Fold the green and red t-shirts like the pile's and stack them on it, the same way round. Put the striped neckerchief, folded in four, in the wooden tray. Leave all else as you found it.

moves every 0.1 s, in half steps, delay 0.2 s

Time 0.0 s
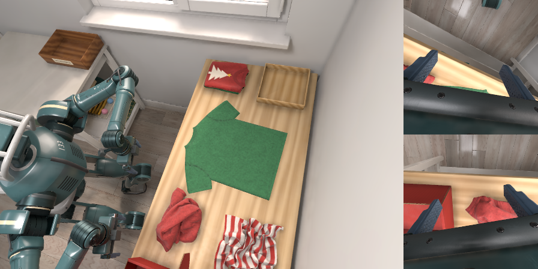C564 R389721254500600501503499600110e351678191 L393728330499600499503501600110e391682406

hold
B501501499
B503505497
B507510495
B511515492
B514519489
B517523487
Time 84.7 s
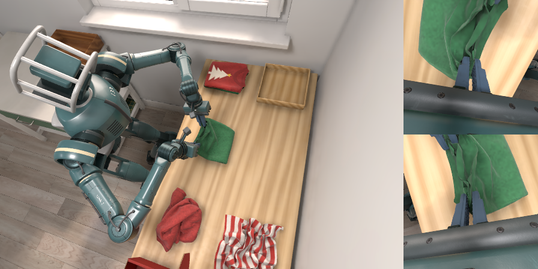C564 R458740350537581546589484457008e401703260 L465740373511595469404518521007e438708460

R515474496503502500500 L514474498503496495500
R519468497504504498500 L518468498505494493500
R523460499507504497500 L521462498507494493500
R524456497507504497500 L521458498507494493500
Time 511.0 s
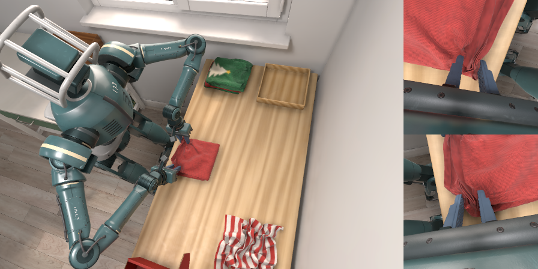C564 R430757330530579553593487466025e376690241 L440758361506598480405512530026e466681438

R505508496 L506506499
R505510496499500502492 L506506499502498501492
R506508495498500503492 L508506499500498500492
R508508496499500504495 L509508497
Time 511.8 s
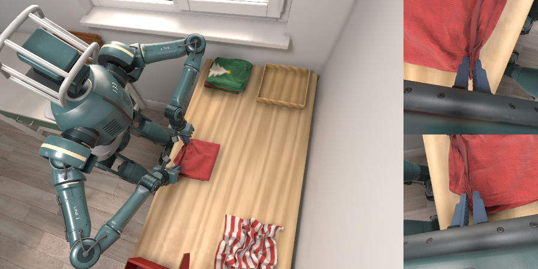C564 R432757330529580553593488466009e378690241 L442758360506598479405512529009e466681438

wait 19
R506500495 L507496497
R512490494 L513486495
R520478492 L520474492
R525468493 L526462491
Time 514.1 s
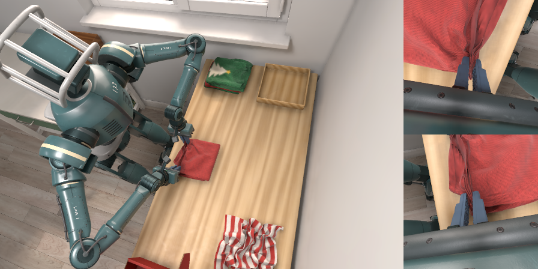C564 R432756329529580553593488466009e378689241 L442758360506598479405512529008e466681438

R530460492499500502500 L530454489
R533456491 L532450488
R537454489 L537450489501500498500
R540454489500502500500 L540452489
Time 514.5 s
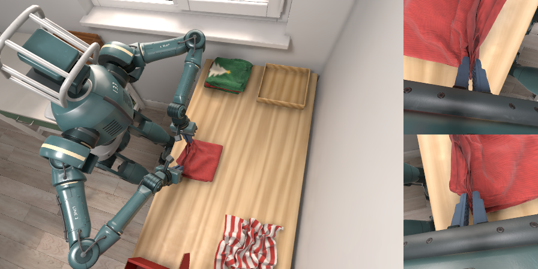C564 R437750327528581552593489466008e379686241 L447750358506598480405512529008e466676439

R545454488 L544452486501498498500
R551454487500502500500 L546454486501498498500
R551454487500502500500 L547456489502498497500
R550454488500502500500e523474506 L547454489502498497500
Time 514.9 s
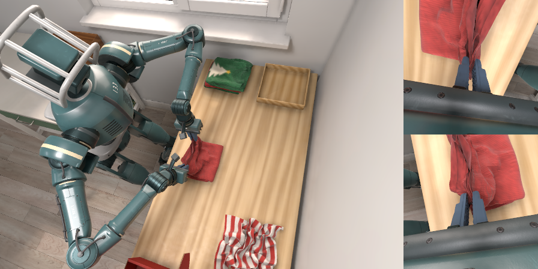C564 R446740325529581552593489465008e382682241 L456740355507598480405513529008e466670439

R543454491500502500500 L543454491502496497500e499470494
R536452494500504500500 L537454492e499468492
R523450499503506500500 L529452496502500497500
R512450504503508500500 L522450500503502495500
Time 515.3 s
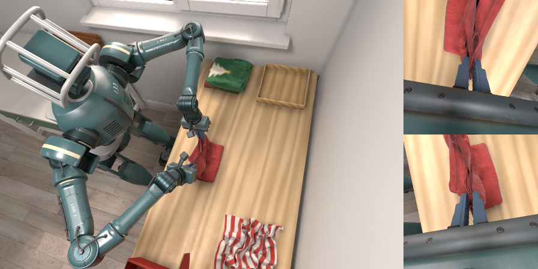C564 R456730322529581551593489464008e387676243 L465730353509598482405514527008e466665438

R506444512504512501500 L517444507505504493500
R505442521506516499500 L517440514507504493500
R505440528506518499500 L517440521507506493500
R506440533507518500500 L516442526507506493500
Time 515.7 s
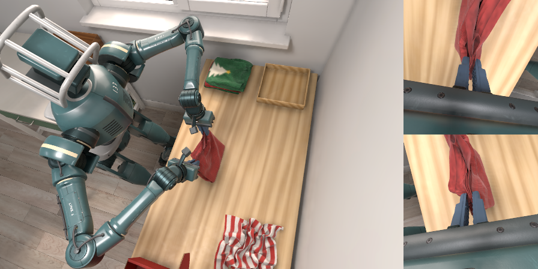C564 R460719323532580551590490458008e389672243 L470719353512598484406516529008e465658437

R508444537507518500500 L517446531507506493500
R510448538507518497500 L519448533507506493500
R510456541508516499500 L520454534507506493500
R512462542507516500500 L522462535509508494500
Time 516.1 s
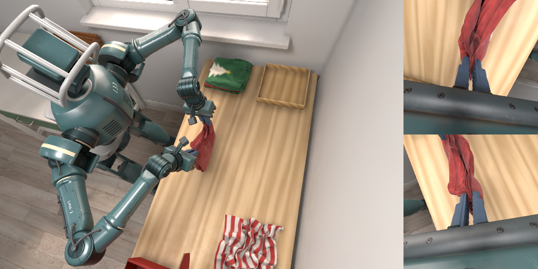C564 R461707330539577550584492446008e392667245 L474706358516598488408519534008e463652440

R515466545507516500500 L524468539507508493500
R517468549507516497500 L525470542507508493500
R517474553508516499500 L527472545507508493500
R517476556507516500500 L528476547507508493500
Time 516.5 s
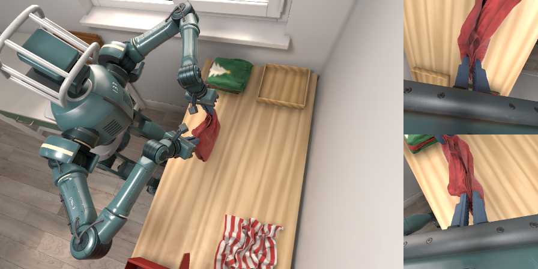C564 R464698339545575549577495437008e398662250 L479698366521598493411522540008e461649445

R517480553506514499500 L527482545506506495500e484492530
R516486547506512499500e533478537 L522486542503506495500
R510492534506508499500e522484528 L517492531503504495500
R507494522503506500500e515492517 L512496521
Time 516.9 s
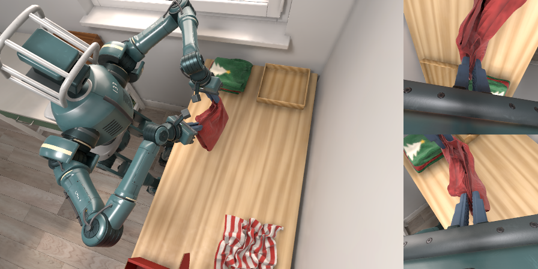C564 R468693350551572547570497428008e407658257 L485692376525597496414524546008e458648452

R503498509 L506498509503502500500
hold
hold
R500500500
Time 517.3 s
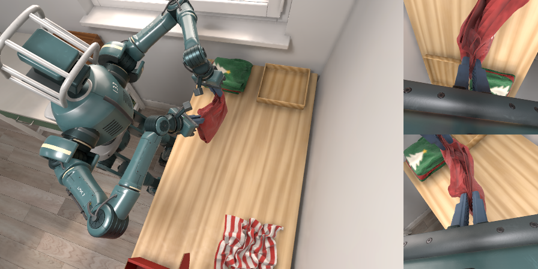C564 R469692355553571546566499425008e411656262 L488691381527596497416525548008e456648455

hold
hold
hold
hold
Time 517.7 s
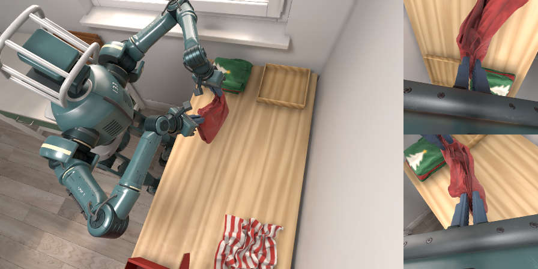C564 R469692356553571546567499425008e411656262 L488691380527596497416525549008e456648455

hold
hold
hold
hold
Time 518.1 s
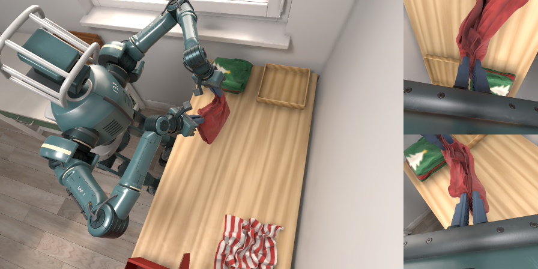C564 R469692356553571546567499425008e411656262 L488691380527596497416525549008e456648455

hold
hold
hold
hold
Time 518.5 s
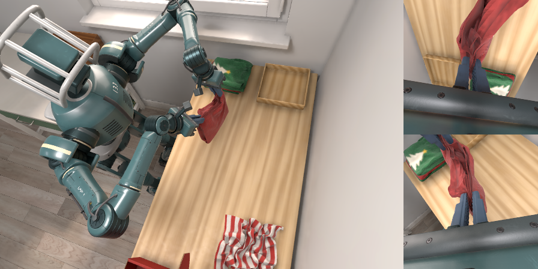C564 R469692356553571546567499425008e411656262 L488691380527596497416525549008e456648455

hold
hold
hold
hold
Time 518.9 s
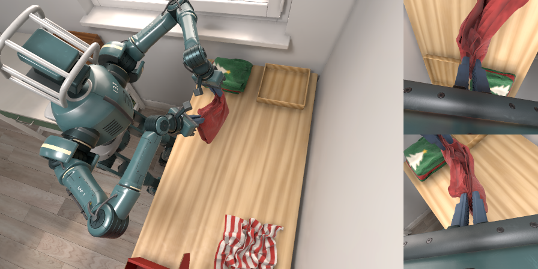C564 R469692356553571546567499425008e411656262 L488691380527596497416525549008e456648455

B500500503
B501498512
B501495525
B502492539
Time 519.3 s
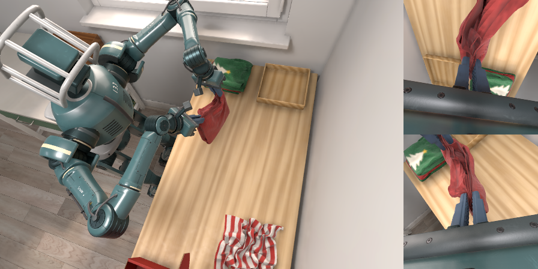C564 R469692356553571546567499426008e411656262 L488691381527596497416525548008e456648455

B503490551
B503489561
B503487569
B504486574
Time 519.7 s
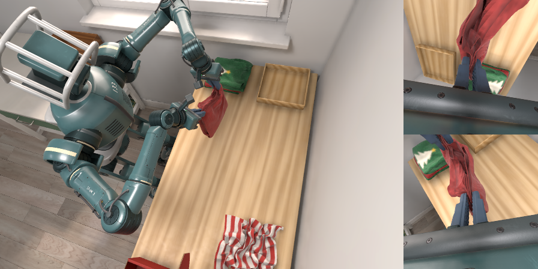C564 R470692364548571552574499433008e423656265 L486691391527596500412525539008e446648462

B505486575
B504486574
B504487570
B503488563
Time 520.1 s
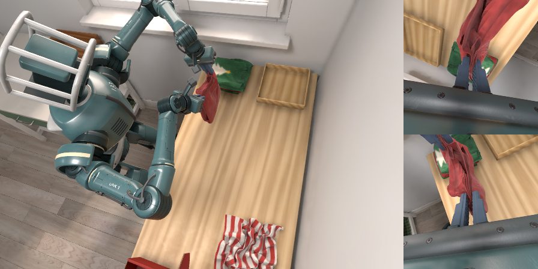C564 R470692382536571560587499450008e444656274 L479691411527596506405525520008e425648472

B503490553
L500500500 B502492542
B501495530
R500500500500498500500 B501498515
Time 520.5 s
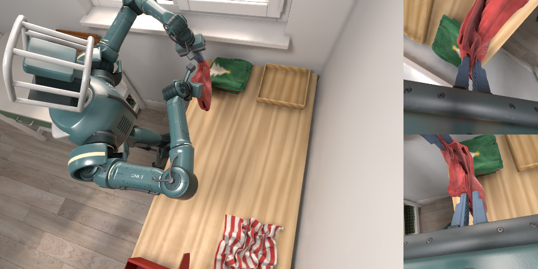C564 R466692397524571566594499467008e461656287 L469691428525596511403525501008e405648477

hold
hold
hold
hold
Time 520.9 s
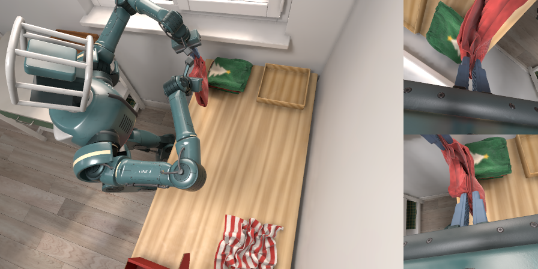C564 R464692402520571567596499473008e466656291 L466691432524596512403525496008e399648478

hold
hold
hold
hold
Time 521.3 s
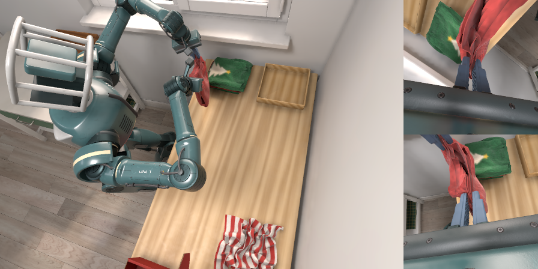C564 R464692401520571567596499473008e466656291 L466691432524596512403525496008e399648478

R499500509502502501500 L499500509501500498500
R495500518503504502500 L499500519504500498500
R492498529504506501500 L499500529507502497500
R492498536506508502500 L498500535508502496500
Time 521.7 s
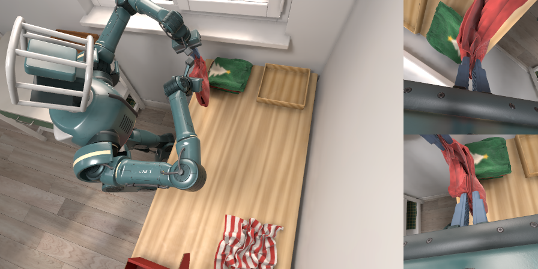C564 R464692402520571568596499472008e466656291 L466691433525596513403525496008e399648478

R492500543506508502500 L497500542509502494500
R490500549508510503500 L498500548512502494500
R490498549508512503500 L500500549512504494500
R491498548508512503500 L501502547512504494500
